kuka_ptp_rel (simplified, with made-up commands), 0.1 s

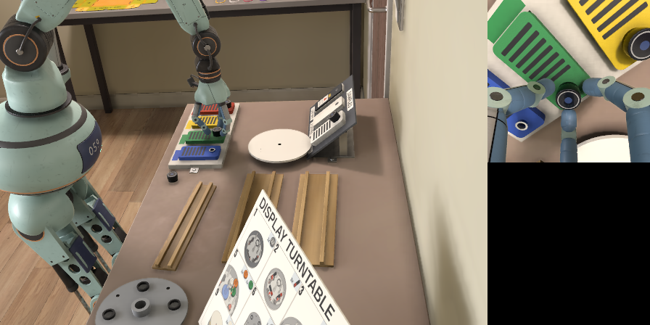R joints -13 37 117 -4 20 -2, 410 100 46, 0 0 -100, 95 32 0, 35, tips 0 -25 146, 22 13 146, -22 13 146. Torso joints 309. Base. Camera 728 -1278 803, -15 84 -53, 99 12 -10

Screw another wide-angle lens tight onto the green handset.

PTP_REL {A1 -0.01, A2 -0.01, A3 0.01, A4 -0.06, A5 -0.03, A6 -6.04}
GRIP(16.5)
